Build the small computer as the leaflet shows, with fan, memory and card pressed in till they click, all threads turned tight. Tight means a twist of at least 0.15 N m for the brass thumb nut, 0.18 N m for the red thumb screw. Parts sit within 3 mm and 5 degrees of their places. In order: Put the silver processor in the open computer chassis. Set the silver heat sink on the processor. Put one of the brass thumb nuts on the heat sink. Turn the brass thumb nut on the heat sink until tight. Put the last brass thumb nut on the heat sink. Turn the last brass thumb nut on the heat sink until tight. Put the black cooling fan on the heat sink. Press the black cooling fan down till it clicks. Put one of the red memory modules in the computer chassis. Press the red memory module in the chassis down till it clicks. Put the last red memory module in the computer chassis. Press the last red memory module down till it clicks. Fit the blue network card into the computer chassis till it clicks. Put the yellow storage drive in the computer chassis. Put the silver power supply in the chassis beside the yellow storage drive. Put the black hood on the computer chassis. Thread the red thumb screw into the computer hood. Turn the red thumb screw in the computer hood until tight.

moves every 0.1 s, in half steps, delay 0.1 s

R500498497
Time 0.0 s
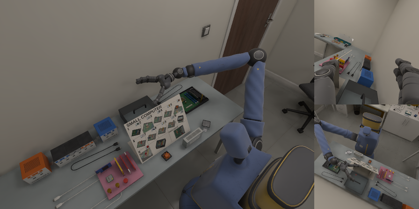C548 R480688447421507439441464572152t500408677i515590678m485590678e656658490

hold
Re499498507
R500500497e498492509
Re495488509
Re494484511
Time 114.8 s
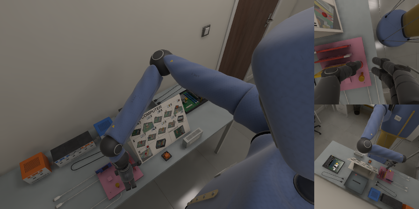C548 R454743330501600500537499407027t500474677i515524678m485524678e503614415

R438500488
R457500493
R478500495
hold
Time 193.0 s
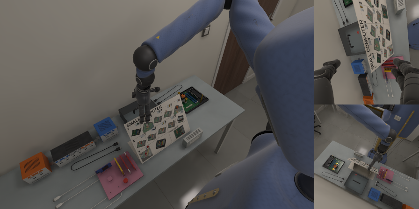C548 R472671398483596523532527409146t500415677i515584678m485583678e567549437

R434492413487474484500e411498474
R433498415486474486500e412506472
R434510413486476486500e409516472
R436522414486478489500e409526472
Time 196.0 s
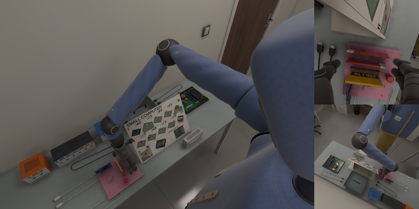C548 R445750360500600500567500426146t500415677i515584678m485583678e512606422

R500522497
hold
R501500498
hold
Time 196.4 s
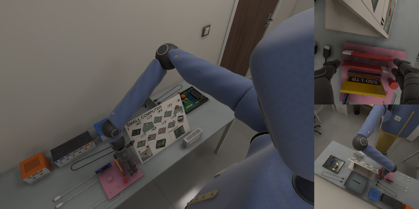C548 R445756360500600500567500426146t500415677i515584678m485583678e511610422

hold
R500498497t500505500m500492500
hold
Rm500492500
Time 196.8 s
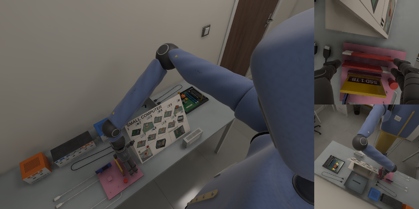C548 R445756360500600500567500426141t500418677i515584678m485579678e511610422

Rt500505500m500494500
Rt500505500
Rt500505500m500495500
Rt500505499m500492500
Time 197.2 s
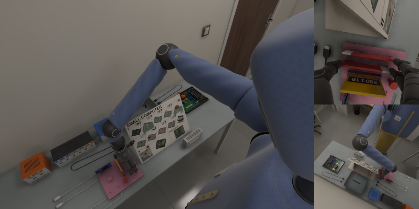C548 R445756360500600500567500426134t500422677i515584678m485574678e511610422

Rm500489500
Rt500506499m500487500
Rt500510500m500485501
Rt500514501m500484502
Rt500520503m500482504
R500494497
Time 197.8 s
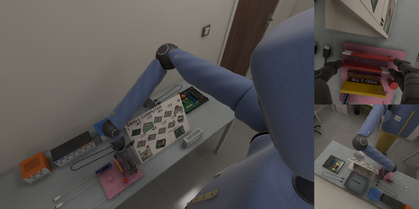C548 R445756360500600500567500426132t500423674i515584678m485572677e511610422

R500480497
R500462497t500502501m500493501
R500444497t500506501m500488500e503458505
R498428496t500510501m500487501
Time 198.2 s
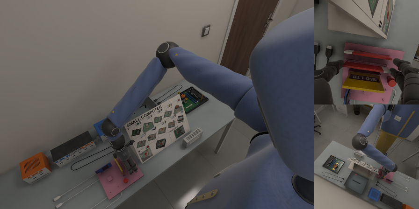C548 R445752360500600500567500426131t500426676i515584678m485576678e512607423

R498412496t500515501m500484501
R500400497t500516501m500479502
R498390499t500518501m500476502e515426507
R498388499e515424504
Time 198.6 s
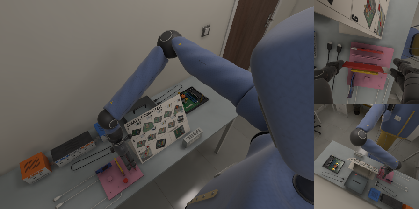C548 R445733360499600500567500426130t500427676i515584678m485576677e514594424

R498386496e514422499
R498388496
R498386496
R498386499
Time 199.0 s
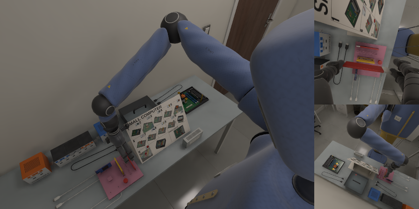C548 R445709360499600500567501426130t500427676i515584678m485576677e518576425

R501388506e527428499
R509394518e537428502
R524412540e558442514
R540432566
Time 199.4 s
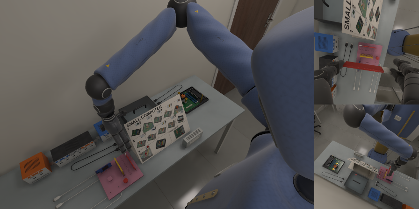C548 R445688362499600500567501426130t500427676i515584678m485576677e525560425

R548454583
R552476588
R554492593e586498531
R554500593e584500527
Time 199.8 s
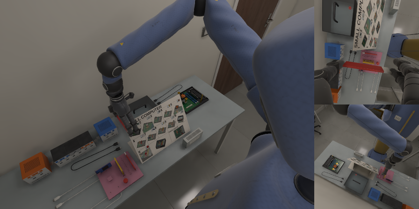C548 R454675377499600500567500426130t500427676i515584678m485576677e544554432

R552504591501500498500e582508526
R555510591e581514524
R555512591e578516522
R556514592e579518520
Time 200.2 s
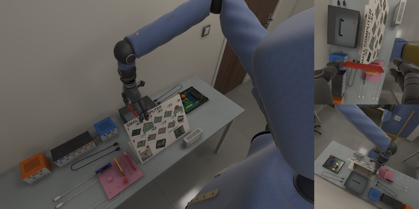C548 R467676401500600499567500426130t500427676i515584678m485576677e563555438

R557514588e579518517
R562516586e574518514
R562514586e574516511
R564514583e573516508
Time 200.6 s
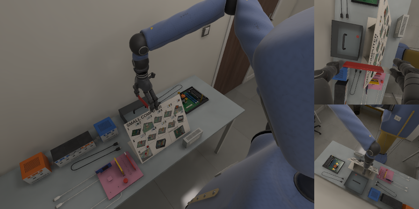C548 R480680422500600499567499426130t500427676i515584678m485576677e580558442

R567512583e575518506
R570514582e573522505
R571514578e566518502
R573514578e565516499
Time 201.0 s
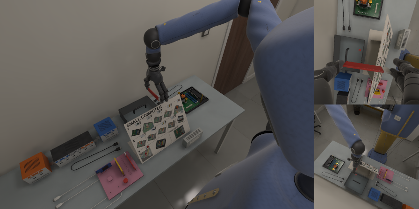C548 R494684441500600499567500426130t500427676i515584678m485576677e597561443

R573512575e565520499
R577512573e564520498
R579514571e561518495
R581514571e559520494
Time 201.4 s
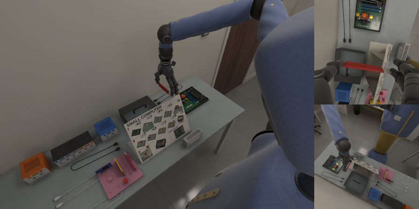C548 R510687459500600499567500426130t500427676i515584678m485576677e612564443

R581514568e558520493
R584514565e553518492
R584514565
R584516565
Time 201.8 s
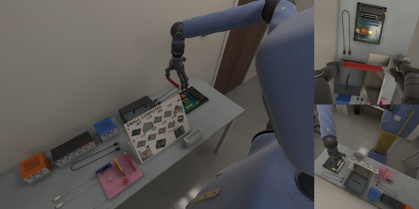C548 R526691474500600499567500426130t500427676i515584678m485576677e625568441

R583522562
R583528562e533522494
R579538561e528534497
R574546558e526552500
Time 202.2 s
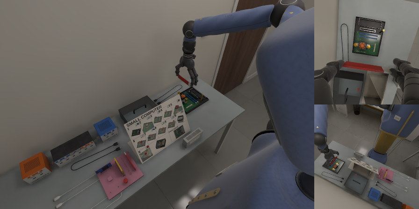C548 R547697491500600499567500426130t500427676i515584678m485576677e635573439

R568562550e517548501
R557576541
R537590525
R515600510503498500500
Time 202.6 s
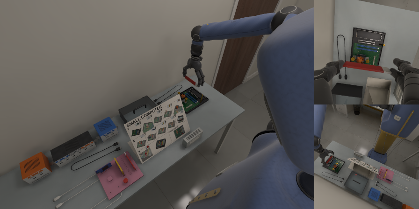C548 R561711503500600499567499426130t500427676i515584678m485576677e639582439

R503606500
R500604497503500500500
R498594496e473562511
R498582493e482568506
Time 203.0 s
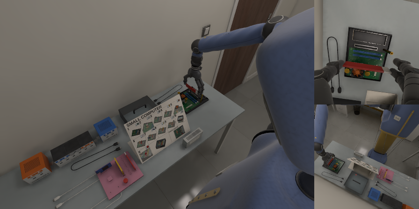C548 R564734505501600499568499426130t500427676i515584678m485576677e634592442

R499562494e489564504
R499542494e492546501
R500518497
R500502497
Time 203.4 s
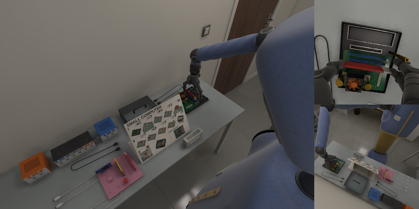C548 R563750505500600500567499426130t500427676i515584678m485576677e632604443

R498496496t500501501m500492502
Rt500503501m500487503
Rt500506501m500482503
Rt500512501m500479503
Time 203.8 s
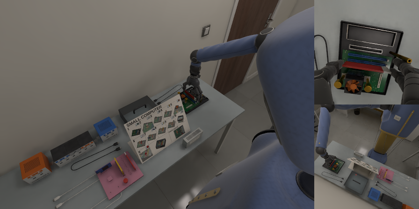C548 R563750505500600500567500426132t500425676i515584678m485575677e632604443

Rt500516501m500477503
Rt500518502m500476502
hold
R501500496502500501500
R501504496
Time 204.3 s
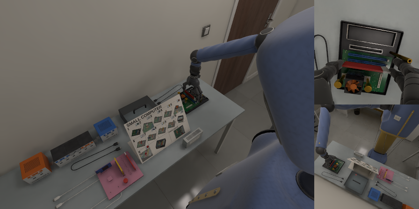C548 R563750505500600500567500426131t500425676i515584678m485574678e632604443

R501506496502502501500
R501504496
R501506496
R500506497
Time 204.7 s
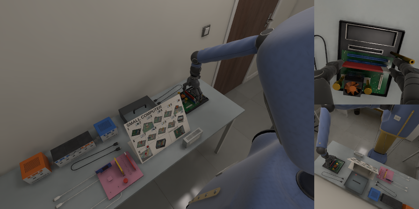C548 R564752504499600501567501426131t500425676i515584678m485574678e633605442

R500506497
R500506497
R500506497
R501506496
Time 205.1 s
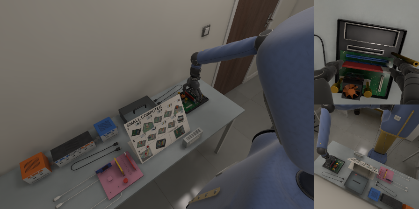C548 R563754504499600501567501426131t500425676i515584678m485574678e632606442

hold
R500496497500500500500
R500494497
hold
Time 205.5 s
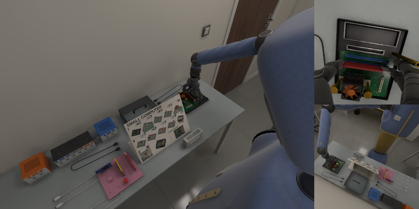C548 R563755504499600501567502426131t500425676i515584678m485574678e632607442

hold
hold
hold
Rt500502500m500497500
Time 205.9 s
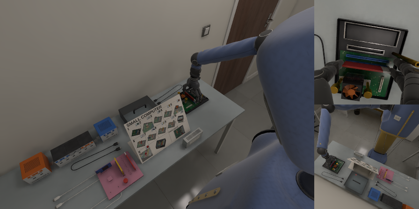C548 R563755504499600501567502426131t500425676i515584678m485574678e633607442

R503496497t500501500m500499500
Rt500499500i500501500m500500501
Rt500499500i500502500m500501500
Rt500498500i500504500m500502500
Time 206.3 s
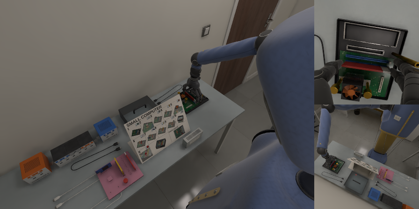C548 R564755504499600501567502426134t500424676i515584678m485576677e633607442

Rt500497501i500504500m500504500
Ri500501500m500503500
Rt500496500i500497500m500505500
Rt500497500i500494500
hold
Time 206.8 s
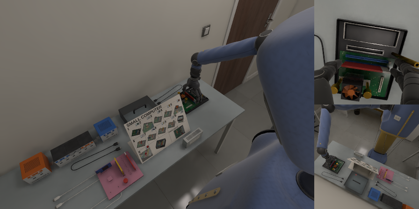C548 R564755504499600501567502426142t500419676i515587678m485580677e633607442

hold
R500488497
R500476497
R500468497
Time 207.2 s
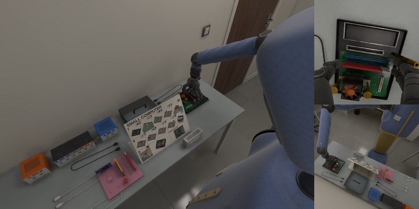C548 R564755504499600501567502426143t500417676i515582678m485583677e633606442

R500464497
R500474497
hold
hold
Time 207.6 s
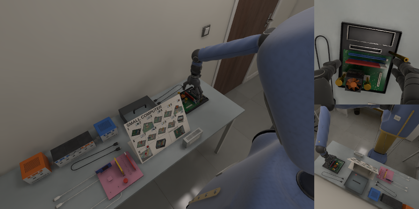C548 R564748504499600501567502426143t500417676i515582678m485583677e635604442

Rt500499500
Rt500503500i500497500m500496500
Rt500511500i500489500m500487500
R500496497498498499500t500512500i500488500m500486500
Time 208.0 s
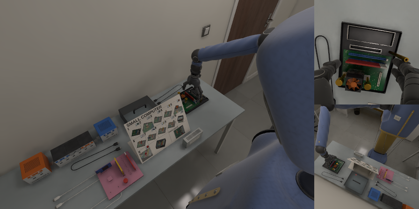C548 R564749504499600501567502426142t500417676i515582678m485582677e635604442

R500496497498496499500t500509500i500488500m500487500
Rt500505500i500488500m500487500
R500498497500498500500t500504500i500488500m500493500
R500496497498496499500t500505500i500495500m500494500
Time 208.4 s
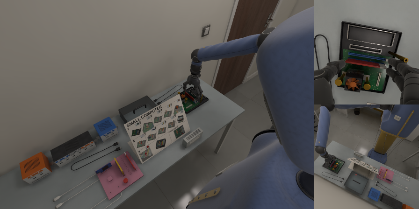C548 R564749504499600500568501427114t500430676i515567678m485565678e634604442

R500496497t500508500i500496500
Rt500499500m500497500
R500504497t500509501i500488500m500489501
R500510497t500503500i500499500m500499500
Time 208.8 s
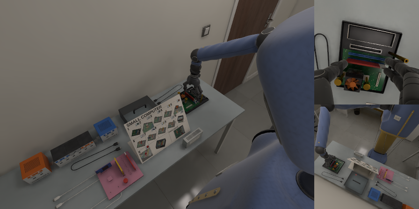C548 R564749504500600499569500428101t500436677i515560678m485560677e633604442

R500514497t500504500i500499500m500498500
R501518496t500501499i500505500m500504500
R502526494t500501500m500504501
R504530495
